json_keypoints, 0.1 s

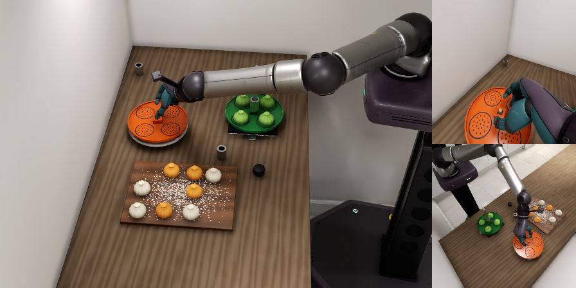R 738 171 91, 48 15 -87, 30 -95 0, 30, tips 15 16 124, 15 79 126, 6 43 74, -10 40 66, -22 39 59. Base. Camera 235 1464 1309, 17 -69 -71, -97 -24 0
{"arm": {"points": [681.3, 153.3, 195.4, 730.7, 194.7, 91.2, 745.8, 146.8, 91.4], "thumb": [14.8, 15.8, 124.4], "index": [15.4, 78.6, 125.5], "middle": [6.3, 43.4, 74.2], "ring": [-10.1, 40.1, 65.7], "little": [-21.6, 39.2, 59.4]}, "base": [0.0, 0.0, 0.000]}

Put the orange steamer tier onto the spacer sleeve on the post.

{"arm": {"points": [680.9, 152.7, 182.0, 731.6, 190.8, 77.9, 744.3, 150.1, 77.9], "thumb": [14.8, 20.6, 124.4], "index": [14.4, 73.7, 125.5], "middle": [6.5, 43.5, 73.6], "ring": [-10.1, 40.0, 65.7], "little": [-21.1, 39.0, 59.5]}, "base": [-0.1, 0.2, 0.000]}
